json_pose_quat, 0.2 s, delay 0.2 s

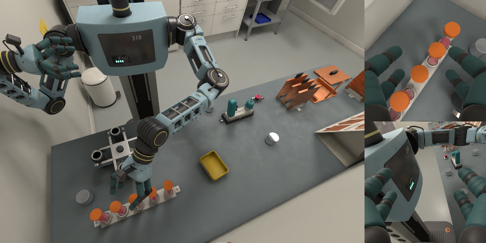R 225 -175 1187, -18 97 -16, 95 13 -29, 85, tips 19 -51 131, 19 51 131, -19 51 131, -19 -51 131. L 624 -77 971, 49 -50 -71, -72 -70 0, 59, tips 19 37 131, 19 -38 131, -19 -38 131, -19 38 131. Base. Camera 770 40 1541, -54 16 -82, 23 97 4
{"right": {"position": [0.225, -0.175, 1.187], "rotation": [0.556, -0.566, -0.508, -0.336], "gripper": 0.085, "thumb": [0.019, -0.051, 0.131], "index": [0.019, 0.051, 0.131], "middle": [-0.019, 0.051, 0.131], "ring": [-0.019, -0.051, 0.131]}, "left": {"position": [0.624, -0.077, 0.971], "rotation": [0.149, 0.853, -0.360, 0.348], "gripper": 0.059, "thumb": [0.019, 0.037, 0.131], "index": [0.019, -0.038, 0.131], "middle": [-0.019, -0.038, 0.131], "ring": [-0.019, 0.038, 0.131]}, "base": [0.000, 0.000, 0.000]}

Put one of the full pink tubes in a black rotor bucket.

{"right": {"rotation": [0.555, -0.566, -0.508, -0.336], "index": [0.019, 0.050, 0.131], "middle": [-0.019, 0.050, 0.131], "ring": [-0.019, -0.050, 0.131]}, "left": {"position": [0.634, -0.075, 0.971], "rotation": [0.147, 0.853, -0.354, 0.354], "ring": [-0.019, 0.039, 0.131]}}
